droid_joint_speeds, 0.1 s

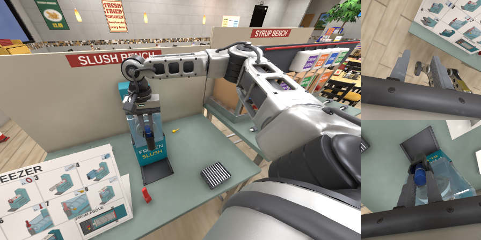R joints 105 42 -101 98 -78 87 -95, 454 -177 282, -2 1 -100, 50 87 0, 19. L joints 106 104 -76 128 -77 96 27, 303 394 366, 33 -10 -94, 0 -99 10, 38. Torso joints 448. Base. Head -39 37. Camera 107 -55 576, 62 -50 -60, -63 -78 0

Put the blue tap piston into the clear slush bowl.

[-0.04, 0.01, -0.01, -0.06, -0.03, -0.02, -0.07, 1.00, 0.00, -0.01, 0.00, 0.00, 0.00, 0.00, 0.01, 0.65, -0.001, 0.000, 0.000, 0.00, 0.00, 0.00]
